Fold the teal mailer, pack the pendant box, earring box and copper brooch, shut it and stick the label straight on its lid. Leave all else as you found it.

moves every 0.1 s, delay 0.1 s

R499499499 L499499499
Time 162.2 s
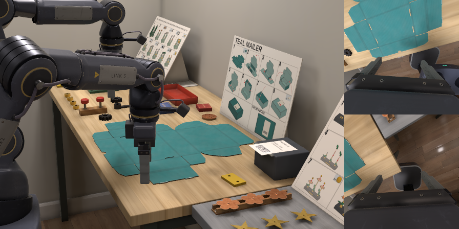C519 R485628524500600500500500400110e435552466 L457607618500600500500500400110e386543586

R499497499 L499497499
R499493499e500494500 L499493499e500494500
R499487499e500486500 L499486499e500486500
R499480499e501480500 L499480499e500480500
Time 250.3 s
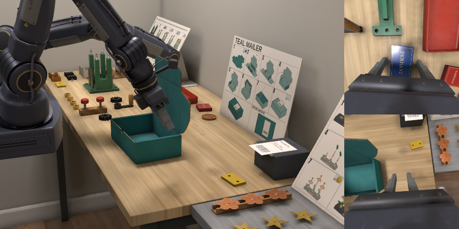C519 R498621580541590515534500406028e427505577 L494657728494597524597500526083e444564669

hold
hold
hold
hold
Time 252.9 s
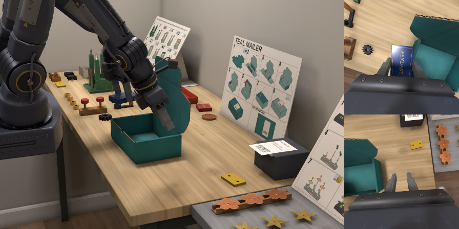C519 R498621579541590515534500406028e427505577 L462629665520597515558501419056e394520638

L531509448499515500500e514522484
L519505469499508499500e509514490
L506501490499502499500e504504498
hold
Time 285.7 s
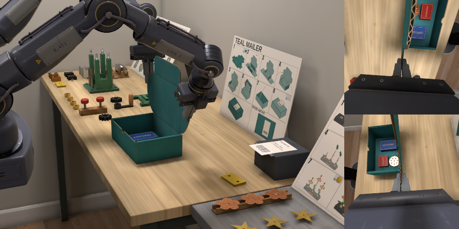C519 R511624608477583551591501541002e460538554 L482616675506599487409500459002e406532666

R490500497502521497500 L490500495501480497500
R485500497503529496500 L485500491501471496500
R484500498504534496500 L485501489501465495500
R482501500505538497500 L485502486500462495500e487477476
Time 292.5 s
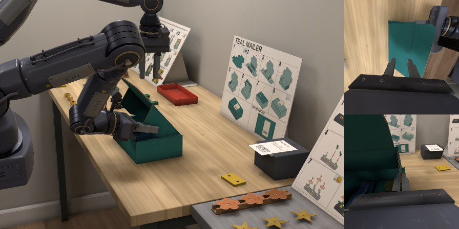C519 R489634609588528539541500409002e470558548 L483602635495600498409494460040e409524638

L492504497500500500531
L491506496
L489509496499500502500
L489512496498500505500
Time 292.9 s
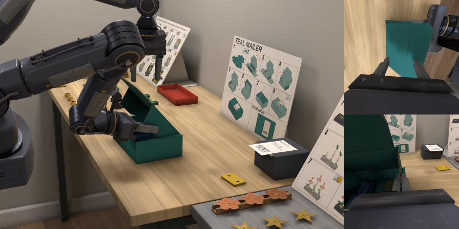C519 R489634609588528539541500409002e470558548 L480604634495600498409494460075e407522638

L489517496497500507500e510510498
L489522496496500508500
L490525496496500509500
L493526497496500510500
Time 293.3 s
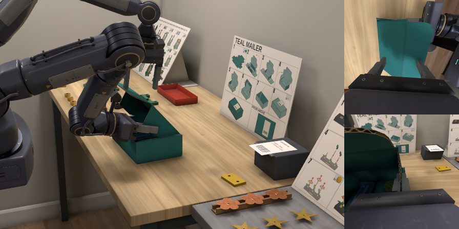C519 R489634610588527540541500409002e471559549 L476610632486599494410484460085e410525638

L497526499496501509500
L500525501497501508500
L504523503498500505500
L507521504
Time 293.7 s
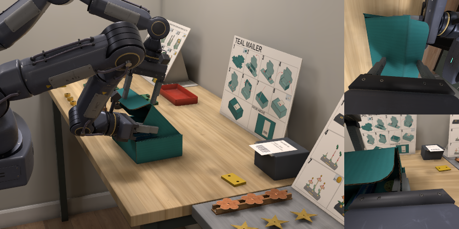C519 R489634609588526540541500409002e471559549 L475619632471595488413469462086e418535640

L508516505500500500500
L506512504
L505510504
L503507503
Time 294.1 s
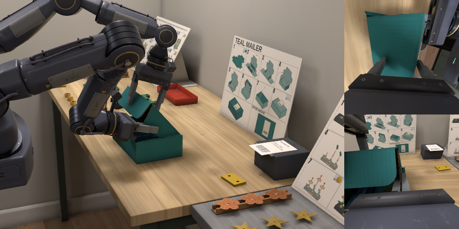C519 R489634609588528539541500409002e470558548 L478625633469594487413466463086e422542640

hold
hold
hold
R499498500500500500520 L500502500501499499500
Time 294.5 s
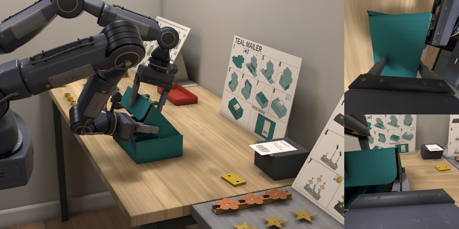C519 R490634609588528539541500409002e470558548 L479626634469594487413466463086e423544640

hold
L500502499
R496498499500500500500
R485496494497500506500
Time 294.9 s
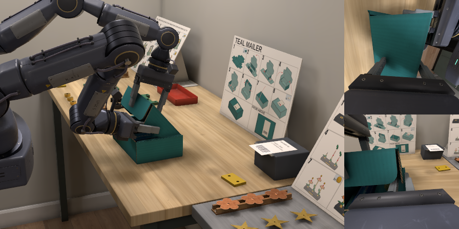C519 R489634609588528539541500409022e470557548 L479626634470594487414467462086e423544640

R474492488495500512500
R468489486493500515500
R469490486493500515500
R480494492496500510500 L500501500
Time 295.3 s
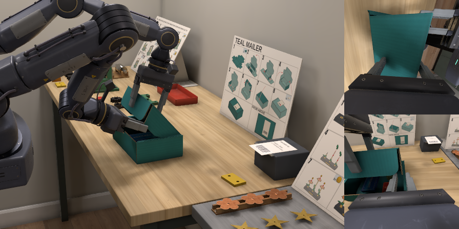C519 R479630605581546536541500409022e467548545 L479626634470594487414467462086e423544640

R494497493
R510495475e494489470
R521490454499500501500e483478443
R532489446498500503500 L498503499501500497500
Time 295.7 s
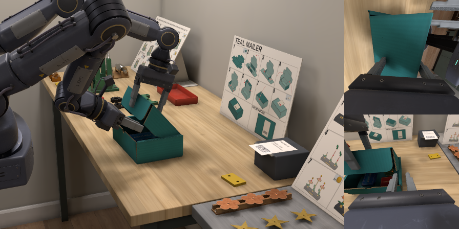C519 R479628596578552535541500409022e463540537 L480626634470594487414467462086e423544640

R539490450497500506500 L497505498502500495500
R547491456496500509500 L495508498504499491500
R547492463495500510500 L494511498506499487500
R528495478497500507500 L494512498507500485500
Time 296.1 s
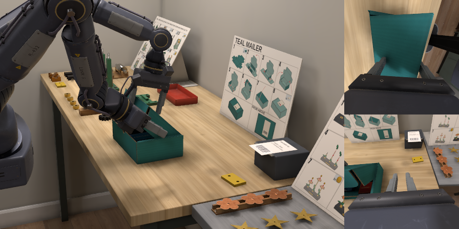C519 R497624576573561532541500409022e447526514 L478629633480598491411478460087e421539640

R508498493 L495512499507500485500
L496512500506500486500
L497511500505500488500
L498510500505500489500
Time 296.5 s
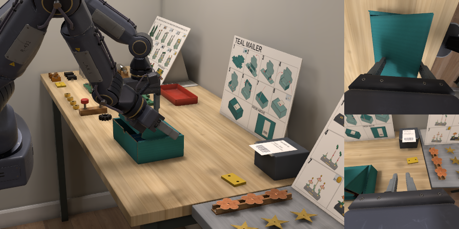C519 R502624572570564531541500409022e442522512 L477634632502600501409502459086e414529636

L498509500504500491500
R499499501 L497507500503500493500
L497505500502500495500
L494503499501500500500
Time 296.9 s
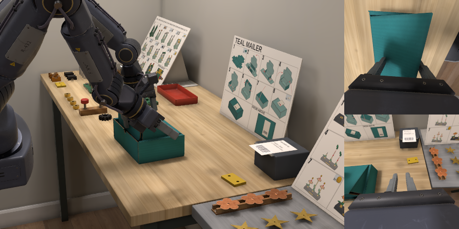C519 R502624572570564531541500409022e442522512 L476637632515599507410517459087e411525631

L492502497499501504500
L492503498498500505500
L495504499498500504500
hold
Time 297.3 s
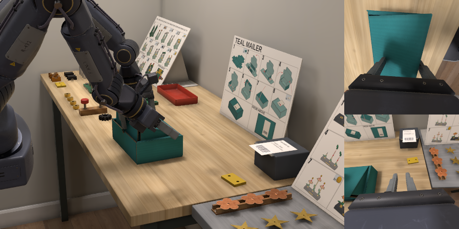C519 R502624572570564531541500409022e442522512 L475637631513599506410515460087e410525631

L497503500
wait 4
R498498501
hold
hold
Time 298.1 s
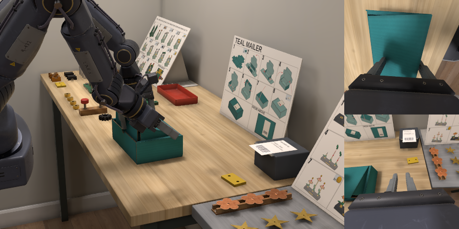C519 R502623572570564531541500409022e442522512 L475638631513599506410514460087e411525631

hold
L494503498499500503523
L491503497498501504500
L489503496498501506500
L490503496497500507500
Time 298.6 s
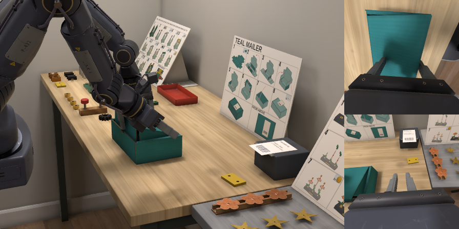C519 R502623572570564531541500409022e442522512 L474638631512599505409513460088e410525632

L492504497497500506500
L493504498497500506500
L493505498498500507500
L493505498498500506500
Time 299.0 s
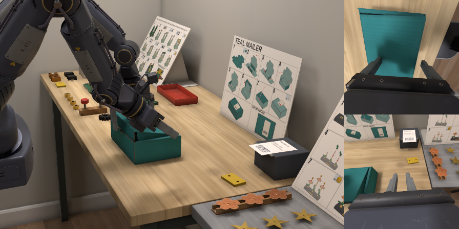C519 R502623572570564531541500409022e442522512 L471639629506600502409506460110e411526633

L494507498498500505500
L495507499498500505500e507508501
L497507500498500504500e507509500
L497507500498500504500
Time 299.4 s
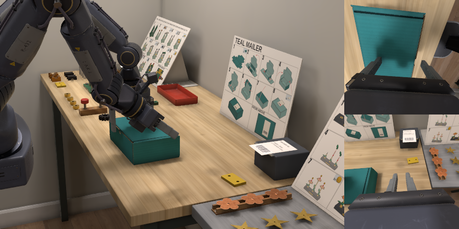C519 R502623572570564531541500409022e442522512 L470641629500600501408500460110e413528634

L497508500
hold
L497509500
hold
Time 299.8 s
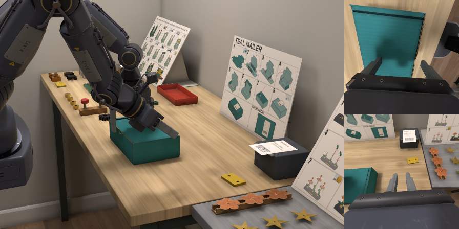C519 R502623572570564531541500409022e442522512 L470641629500600500408500460109e413528633

hold
R518500503486490491521 L496489504498497504500
R537501505471481483500 L496471510498491504500
R544500506465477480500e520508528 L498468525499478502500
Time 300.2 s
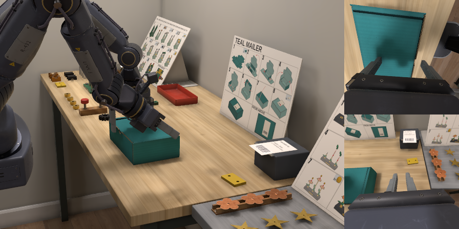C519 R505624572571563530545491411022e443522514 L469640629499600500409499458110e412528634

R542499506466477480500 L497478538500467501500
R543500505465477479500 L497485545500461501500
R543500507465477479500 L497488546500460500500
R543500507465477479500 L497489547501459500500
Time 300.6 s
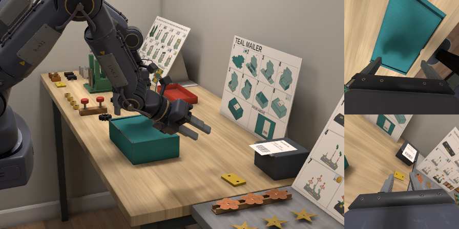C519 R524624575579555526559438449043e451526526 L469629643498600499435498424110e408523638

R541501507467478480500 L497488546501460500500
R540509508473482483500 L498488546501460500500
R535516508481487488500e521530514 L497489546501460500500e503505506
R520513505490493494500e514521506 L498489546501461500500e505506505
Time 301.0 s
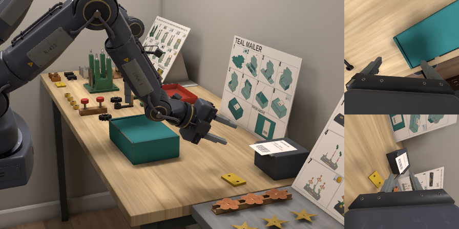C519 R543626578585544528545411503043e459534536 L468625663499600499490498400110e407522643

L498490542501463500500
L497493526501477500500
L498498509
L499499501501499499500
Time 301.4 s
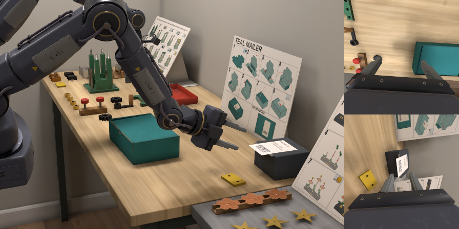C519 R548630579586542530540409514043e462539538 L467621680499600499539500408110e408524645

hold
hold
R507509503
R515518505
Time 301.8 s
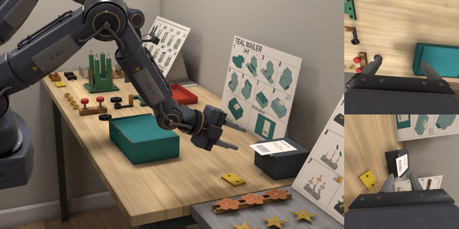C519 R548630579586542530540409514043e462539538 L468621680500600500540500408110e408524645

R518519506
R517513505
R516506505500499500500
R515501506
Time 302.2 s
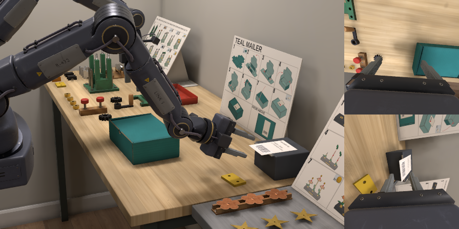C519 R555637582586542530540409514043e467547540 L468621680500600500540500408110e408524645

R515499506
R514499506
R508498503
hold
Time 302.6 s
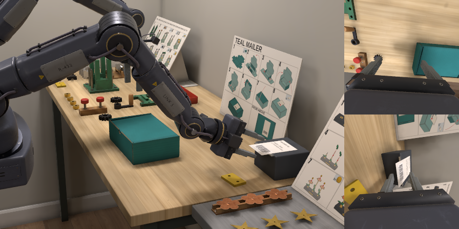C519 R562638584585542530540409514043e469552542 L468621680500600500540500408110e408524645

hold
hold
R499498500500500500460
R499497500500500500460
R499498500500500499460
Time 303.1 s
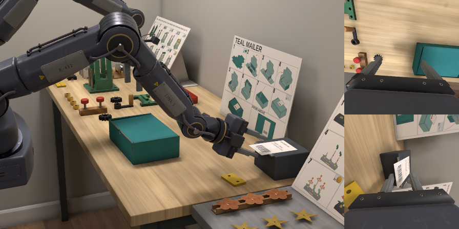C519 R563637584585543530540410514043e469552542 L468621680500600500540500408110e408524645

R499499500
hold
R499499500500500500471
hold
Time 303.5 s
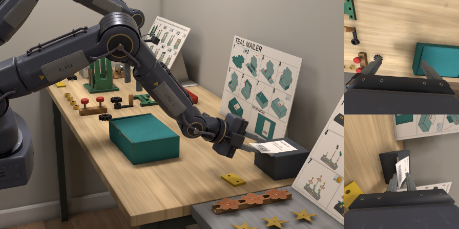C519 R563637584586542530539409514015e469552542 L468621680500600500540500408110e408524645

hold
hold
hold
hold
R497491499 L499499500500500500460
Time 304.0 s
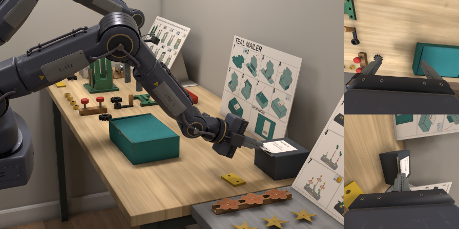C519 R563637584585542530540409514000e469552542 L468621680500600500540500408110e408524645

R495483498 L499499500500500500460
R491476497 L498499500500500500460
R488473497e489478495
R482470498e486474494
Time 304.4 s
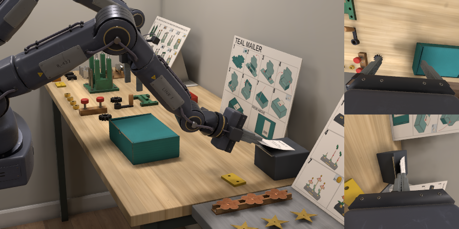C519 R561632584585542531540409514000e466546542 L468621680500600500540500408109e408524645

R475472501 L499499500500500500460
R465481509501500499500 L499499500500500500460
R457492518501499498500 L499500500
R453498523501499497500
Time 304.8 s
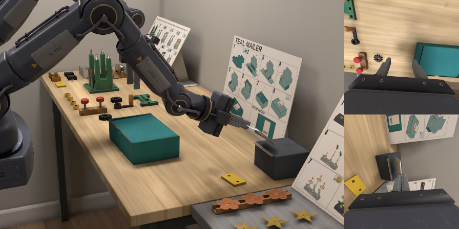C519 R551621585586541531539409514000e459535541 L467621680499600500540500408051e408524645

R451501525501499497500
R450502525501499497500e494495517
R452502524501499497500e495497516
R451502525501499497500e496499520
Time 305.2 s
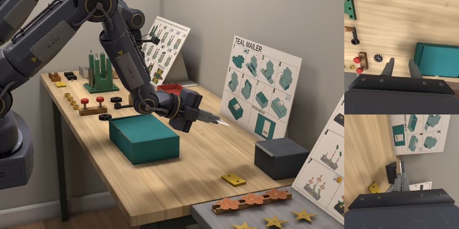C519 R531621595587537533535407513000e455530547 L467621680499600500540500408040e408524645

R451502525501499497500
R452502524501499497500
R451503524501498498500
R451502525501498498500
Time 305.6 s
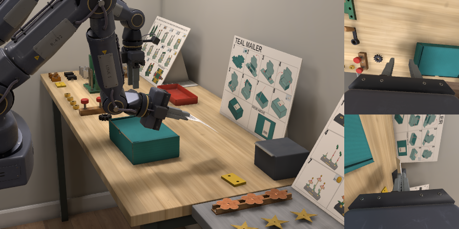C519 R510622605588533535531406512000e453529557 L468621680499600500540500408040e408524645

R452501524501499497500
R451501525501499497500e492511534
R453502524501499497500e492513534
R453502523501499497500e488513536
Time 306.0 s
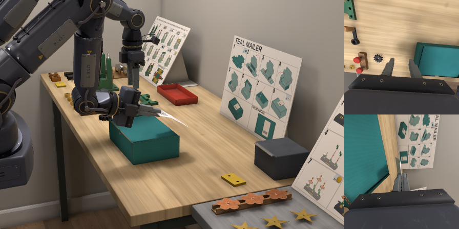C519 R489623616588530537527404511000e449532571 L467621680499600500540500408040e408524645

R455502522501499497500e486513535
R471501514
R489500504
hold
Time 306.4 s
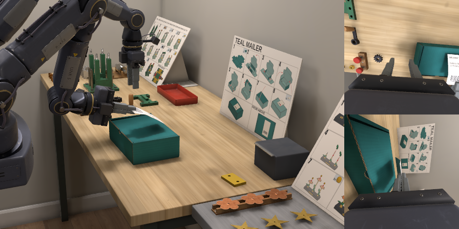C519 R472624625589526538524403511000e444537584 L467621680499600500540500408040e408525645

hold
hold
hold
hold
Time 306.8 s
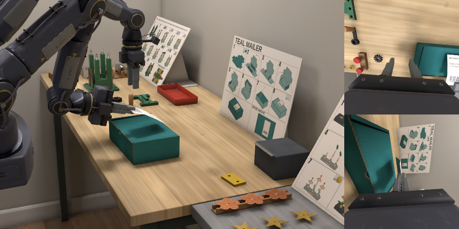C519 R472624625589526538524403511000e444537584 L467621680499600500540500408040e408525645

R500499499
L499499498
hold
hold
